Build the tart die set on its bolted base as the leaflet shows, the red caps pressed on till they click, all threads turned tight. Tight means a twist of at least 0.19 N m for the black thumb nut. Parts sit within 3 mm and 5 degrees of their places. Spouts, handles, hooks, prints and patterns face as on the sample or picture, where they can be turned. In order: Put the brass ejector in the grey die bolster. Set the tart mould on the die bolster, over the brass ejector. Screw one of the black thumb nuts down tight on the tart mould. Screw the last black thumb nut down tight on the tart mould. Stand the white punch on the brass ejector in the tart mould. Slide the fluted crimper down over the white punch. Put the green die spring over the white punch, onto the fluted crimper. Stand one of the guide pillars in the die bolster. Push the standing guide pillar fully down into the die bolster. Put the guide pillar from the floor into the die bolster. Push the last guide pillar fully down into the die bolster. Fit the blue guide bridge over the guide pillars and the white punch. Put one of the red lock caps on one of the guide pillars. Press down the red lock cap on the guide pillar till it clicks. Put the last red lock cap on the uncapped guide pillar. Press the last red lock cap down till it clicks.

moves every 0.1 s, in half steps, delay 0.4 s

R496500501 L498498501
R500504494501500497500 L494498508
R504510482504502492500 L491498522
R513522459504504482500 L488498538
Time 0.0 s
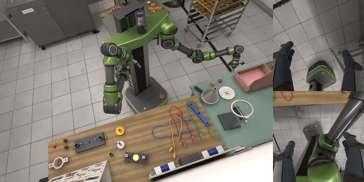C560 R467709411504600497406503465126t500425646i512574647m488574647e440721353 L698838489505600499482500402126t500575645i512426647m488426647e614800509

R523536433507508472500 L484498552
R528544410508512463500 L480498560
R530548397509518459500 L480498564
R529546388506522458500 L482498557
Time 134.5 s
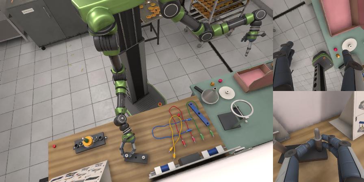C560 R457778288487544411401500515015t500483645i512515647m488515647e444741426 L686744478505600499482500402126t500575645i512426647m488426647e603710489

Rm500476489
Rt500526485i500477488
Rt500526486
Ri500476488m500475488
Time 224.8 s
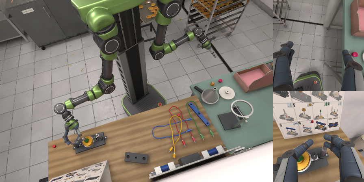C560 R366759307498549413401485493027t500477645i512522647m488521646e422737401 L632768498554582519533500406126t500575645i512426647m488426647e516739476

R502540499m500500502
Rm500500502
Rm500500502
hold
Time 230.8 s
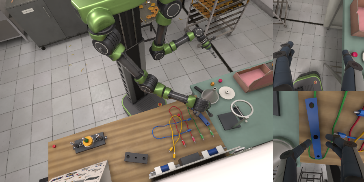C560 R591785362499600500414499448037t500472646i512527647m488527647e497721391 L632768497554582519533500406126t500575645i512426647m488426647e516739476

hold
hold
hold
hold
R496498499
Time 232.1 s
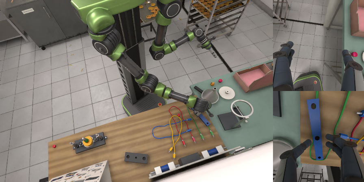C560 R591785362500600500414500448037t500472646i512527647m488527647e498720390 L632768497554582519533500406126t500575645i512426647m488426647e516739476

R498534505t500505500i500494500m500495500
R497528503t500505500i500494500m500495500
R496518501t500505500i500494500m500495500
Rt500499500i500499500m500495500
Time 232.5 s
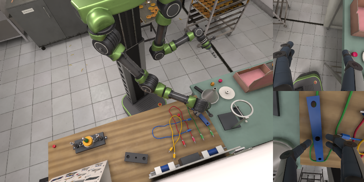C560 R591788363500600500414500449037t500472646i512527647m488527647e498720391 L632768497554582519533500406126t500575645i512426647m488426647e516739476

Rt500505498i500495498m500496499
Rt500517493i500487495m500488496
Rt500528487i500479491m500481492
Rt500530486i500477491m500479491
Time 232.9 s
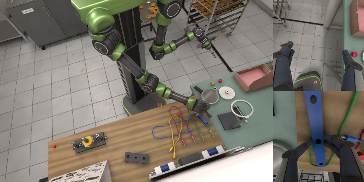C560 R591794364500600500414499449027t500477646i512522647m488522647e499719390 L632768497554582519533500406126t500575645i512426647m488426647e516739476

Rt500528487
Ri500477491m500478491
hold
hold
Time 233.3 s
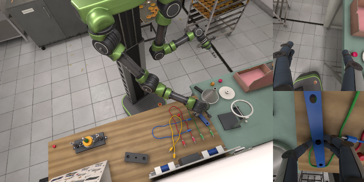C560 R591794364500600500414499449024t500479644i512520646m488520646e499719390 L632768497554582519533500406126t500575645i512426647m488426647e516739476

R498488501
R498476501
R498462501
R498454501
R498458501
R498464501
R498476501
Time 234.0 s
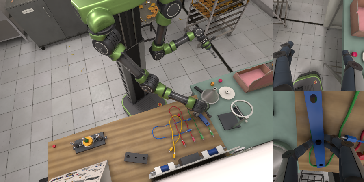C560 R591793364500600500414500449023t500479644i512520646m488520646e499720391 L632768497554582519533500406126t500575645i512426647m488426647e516739476

hold
hold
hold
R482490498
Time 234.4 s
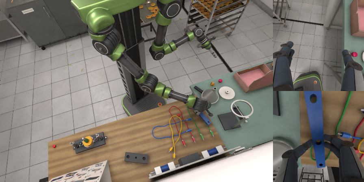C560 R591787364500600500414500449023t500479644i512520646m488520646e498721391 L632768497554582519533500406126t500575645i512426647m488426647e516739476

R464480493
R432466486500504500500
R406452478500510500500
R383446473500518500500
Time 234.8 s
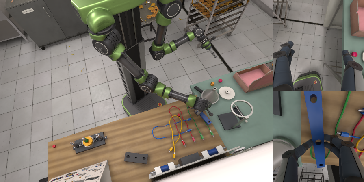C560 R591785364500600500414500449023t500479644i512520646m488520646e498721391 L632768497554582519533500406126t500575645i512426647m488426647e516739476

R372444472500526500500
R367446472501532502500
R367448470499536503500
R367450470499538503500
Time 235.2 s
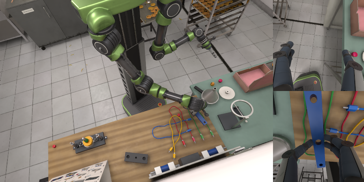C560 R581780361500600500412500452023t500479644i512520646m488520646e490726393 L632768497554582519533500406126t500575645i512426647m488426647e516739476

R365454470499538503500
R365456470501538502500
R362458469501538502500
R362460469501540502500
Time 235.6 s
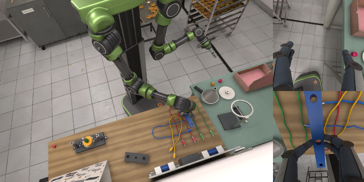C560 R559771356500600500405500468023t500479644i512520646m488520646e474734397 L632768497554582519533500406126t500575645i512426647m488426647e516739476

R362462467499540504500
R362466467499540504500
R362468467499538503500
R362470469501538502500
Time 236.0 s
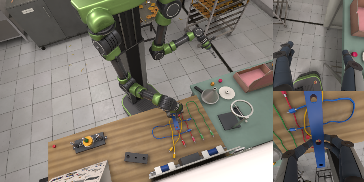C560 R537764351500600500401500489023t500479644i512520646m488520646e460739403 L632768497554582519533500406126t500575645i512426647m488426647e516739476

R362470467501538502500
R362472467501538502500
R361474465499538503500
R362478467499538503500
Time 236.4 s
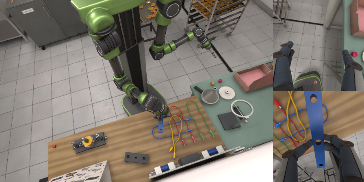C560 R514759346499600500401499512023t500479644i512520646m488520646e450741409 L632768497554582519533500406126t500575645i512426647m488426647e516739476

R361480465499540503500
R360482468501540502500
R359484466501540502500
R359484466501538502500t500527488i500477490m500477490
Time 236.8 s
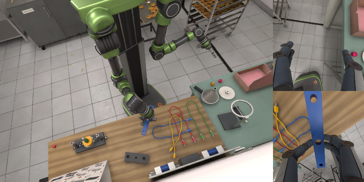C560 R491754340499600501406498533023t500479644i512520646m488520646e445741414 L632768497554582519533500406126t500575645i512426647m488426647e516739476

R360486464501538504500
R359488464501538504500
R359492464501538502500
R359494464499538503500
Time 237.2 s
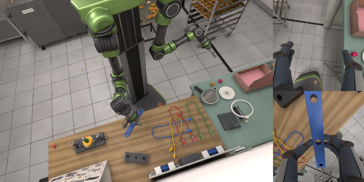C560 R468752335499600501415498553023t500479644i512520646m488520646e444741417 L632768497554582519533500406126t500575645i512426647m488426647e516739476

R359496464499540503500
R359498464501540504500
R359498464501540502500
R358500462501538502500
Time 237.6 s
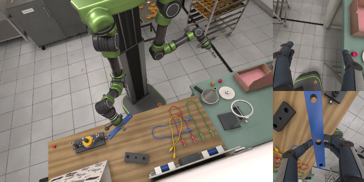C560 R445750329499600503429497570023t500479644i512520646m488520646e444741413 L632768497554582519533500406126t500575645i512426647m488426647e516739476

R358504462499538503500
R358508462499536503500
R359510464501532502500
R366512466501524502500
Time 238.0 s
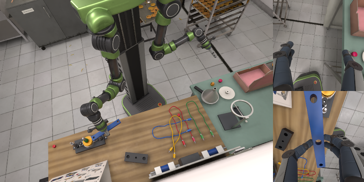C560 R422750323499600503447496584023t500479644i512520646m488520646e441740405 L632768497554582519533500406126t500575645i512426647m488426647e516739476

R378514470501518502500
R405514476
R433510485
R464504493
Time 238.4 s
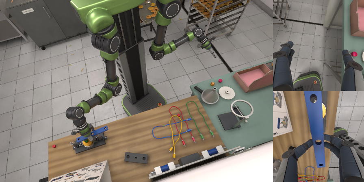C560 R399751317499600504464496593023t500479644i512520646m488520646e433738397 L631768497554582519533500406126t500575645i512426647m488426647e516739476

hold
R496498501
hold
hold
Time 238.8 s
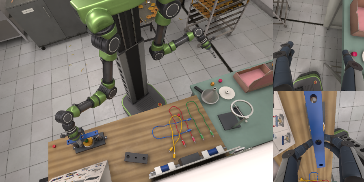C560 R383754313499600505470495595023t500479644i512520646m488520646e426736390 L631768497554582519533500406126t500575645i512426647m488426647e516739476

hold
hold
hold
hold
R504496505t500526489m500477489
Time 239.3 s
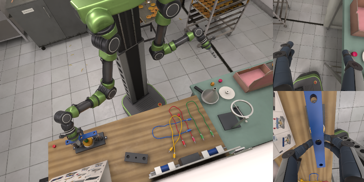C560 R382754313498600504470495595023t500479644i512520646m488520646e425735390 L631768497554582519533500406126t500575645i512426647m488426647e516739476

hold
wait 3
R501498502
R501504502497502499500
R501508502
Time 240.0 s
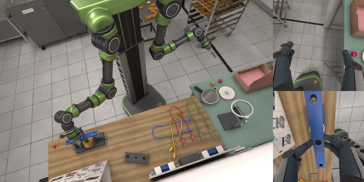C560 R383754313498600504470495595023t500479644i512519646m488519646e425735390 L631768497554582519533500406126t500575645i512426647m488426647e516739476

R499510503
R499510503
R501512502
R501512502
R501512502
R501510504
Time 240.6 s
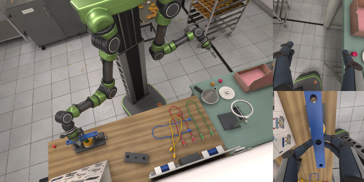C560 R383756313499600503471496596023t500479644i512519646m488519646e426736391 L631768497554582519533500406126t500575645i512426647m488426647e516739476

R501510504
R501512504
R499512503
R499512503
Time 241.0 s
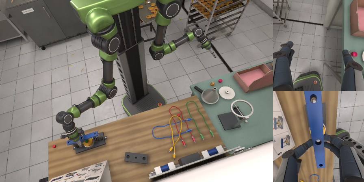C560 R383758313499600503471496596023t500479644i512519646m488519646e426736391 L631768497554582519533500406126t500575645i512426647m488426647e516739476

R501512502
R501512504
R501512504
R501510502
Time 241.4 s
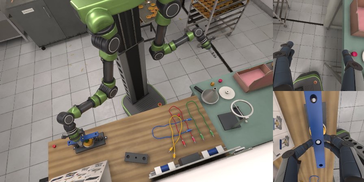C560 R383761313499600503471497596023t500479644i512519646m488519646e427736392 L631768497554582519533500406126t500575645i512426647m488426647e516739476

R501510502
R501512502
R501512504
R501508504
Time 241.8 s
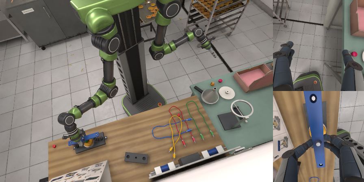C560 R382763313499600503471496596023t500479644i512519646m488519646e427736393 L631768497554582519533500406126t500575645i512426647m488426647e516739476

hold
hold
R501498502
hold
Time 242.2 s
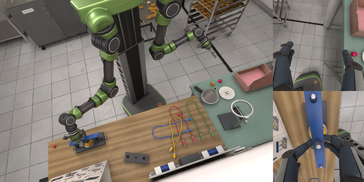C560 R382766313499600503471496596023t500479644i512519646m488519646e428737393 L631768497554582519533500406126t500575645i512426647m488426647e516739476

hold
Rt500518494i500485495m500485494
R501496502t500504499i500496499m500496499
Rt500499500i500501500m500501500
R501494502t500498500i500502500m500502500
Rt500497500i500503500m500503500
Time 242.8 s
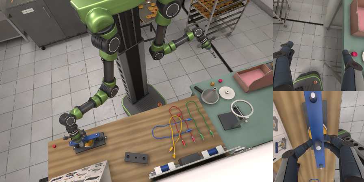C560 R382766313499600503471497596023t500479644i512519646m488519646e428737394 L631768497554582519533500406126t500575645i512426647m488426647e516739476

R501492502i500503500m500503500
R499480503
R499464503t500499500i500503500m500503500
R499446503t500498500
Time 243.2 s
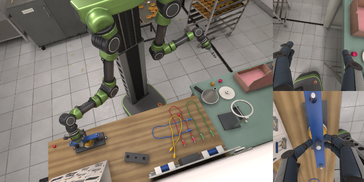C560 R383766313499600503471497596028t500476645i512522647m488522646e428737394 L631768497554582519533500406126t500575645i512426647m488426647e516739476

R503438503i500502500
R520444508
R543460513498498501500t500503501i500496500m500497501
R577476522499492504500i500495500m500496501
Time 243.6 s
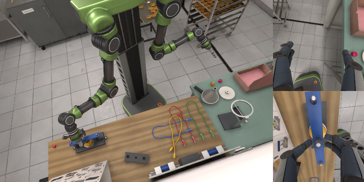C560 R382762313499600503471497596033t500474645i512525647m488525646e427737393 L631768497554582519533500406126t500575645i512426647m488426647e516739476

R605484529499486509500t500504500m500495500
R626488535500478513500t500503499i500497499m500497499
R636490538499474515500t500510497i500492498m500492498
R638494539498470518500t500503499i500498499m500498499
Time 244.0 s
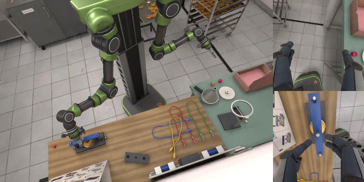C560 R386754314499600503470497595033t500474645i512524647m488525647e427736392 L631768497554582519533500406126t500575645i512426647m488426647e516739476

R636498540496468518500t500506498i500495499m500494499
R636502540496466518500t500496502i500503501m500503501
R635504540496466518500m500503501
R635508542494466519500
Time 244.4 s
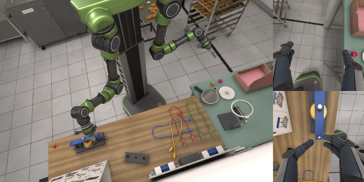C560 R407752319490600502459495591020t500481644i512518645m488519646e436739400 L631768497554582519533500406126t500575645i512426647m488426647e516739476

R635510542493466517500
R635514542491466518500
R633514541491466516500
R633516541491466516500
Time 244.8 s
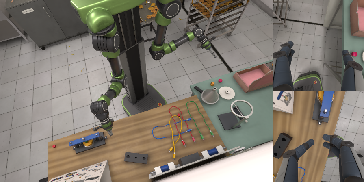C560 R430753325479598496443491582023t500479645i512519646m488520646e444741413 L632768497554582519533500406126t500575645i512426647m488426647e516739476

R633518541491466516500
R633522541489466517500
R633524541488466515500
R631526542487466513500
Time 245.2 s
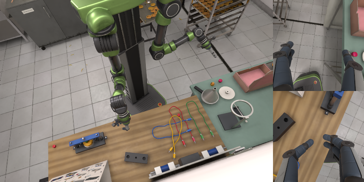C560 R452755331470594487430487570025t500478646i512520646m488521646e443740425 L632768497554582519533500406126t500575645i512426647m488426647e516739476

R631528542487466513500
R631530542486466513500
R631532542486466513500
R631534543485466512500
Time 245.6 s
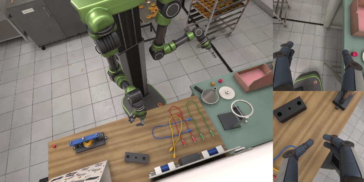C560 R475758338464590474419484556025t500478646i512520646m488521646e437740428 L632768497554582519533500406126t500575645i512426647m488426647e516739476

R629534542485466512500
R628536545484466510500
R627538543484466510500
R627542543484466508500
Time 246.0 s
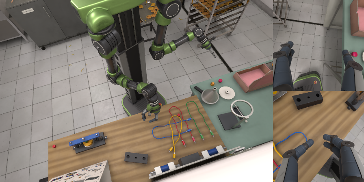C560 R497763344463584460411480541025t500478646i512520646m488521646e435740423 L632768497554582519533500406126t500575645i512426647m488426647e516739476

R625544544486468507500
R623546542487474505500
R623546542491480503500
R615548539
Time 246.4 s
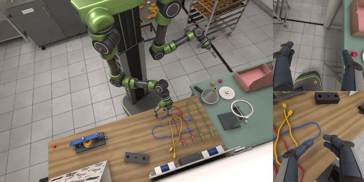C560 R519769351467577446406477525025t500478646i512520646m488521646e441741417 L632768497554582519533500406126t500575645i512426647m488426647e516739476

R603546536498494501500
R579538528
R553528520
R527516510
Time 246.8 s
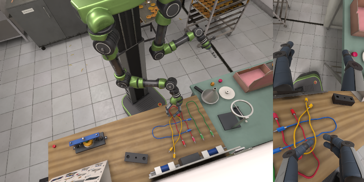C560 R540777357472571436404475513025t500478646i512520646m488521646e452741414 L632768497554582519533500406126t500575645i512426647m488426647e516739476

hold
hold
hold
hold
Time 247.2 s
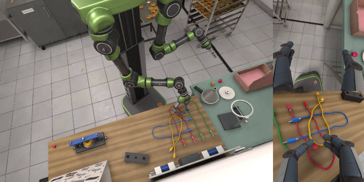C560 R554783362473571435404474512025t500478646i512520646m488521646e465739413 L632768497554582519533500406126t500575645i512426647m488426647e516739476

hold
hold
hold
hold
R496500499
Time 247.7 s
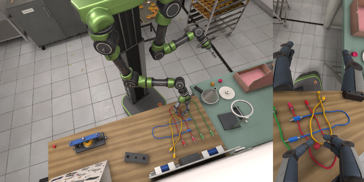C560 R554784362473571435404475512025t500478646i512520646m488521646e466738413 L632768497554582519533500406126t500575645i512426647m488426647e516739476

hold
hold
R496498499
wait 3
R499512503500498500500
R499524504
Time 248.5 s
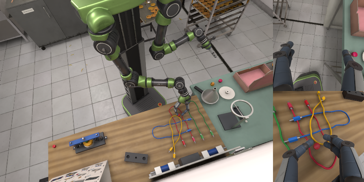C560 R554784362473571435404475512025t500478646i512520646m488521646e466738413 L632768497554582519533500406126t500575645i512426647m488426647e516739476

R499534504
R499536503t500505500i500497500m500496500
R499534503i500496500
R496528501t500506500m500495500
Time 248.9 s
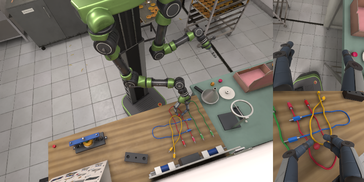C560 R554785362474571435404475511025t500478646i512520646m488521646e466738413 L632768497554582519533500406126t500575645i512426647m488426647e516739476

R496518501i500496500m500496500
Rt500503499i500499500m500498500
Rt500506497i500497499m500494498
R498502501
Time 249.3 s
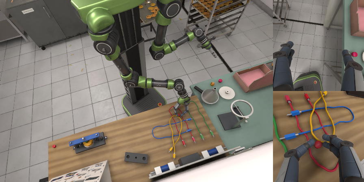C560 R554791362474571435404474511018t500482646i512518646m488518646e466738413 L632768497554582519533500406126t500575645i512426647m488426647e516739476

Rt500502499i500500499m500495498
Ri500501500
Ri500501500m500494498
hold
